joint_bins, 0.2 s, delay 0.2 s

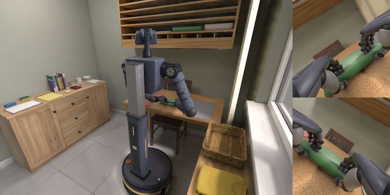R joints -4 31 -42 103 -42 -21 73, 459 -87 66, 47 27 -84, 80 26 53, 23, tips 15 27 124, 21 66 125, 4 65 125, -13 66 121, -28 68 109. L joints 33 31 -97 102 -44 -70 110, 444 42 66, 52 -15 -84, -84 8 -53, 23, tips 16 -27 124, 21 -66 125, 4 -65 125, -12 -66 122, -28 -68 109. Torso joints 763. Base. Camera -924 -710 788, 74 55 -39, 59 -81 -3

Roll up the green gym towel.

160 153 89 138 182 91 118 26 128 130 128 128 125 128 128 125 128 128 125 128 128 125 128 135 133 133 140 160 137 116 0 128 126 128 128 131 128 128 131 128 128 131 128 128 131 128 128 128 128 128
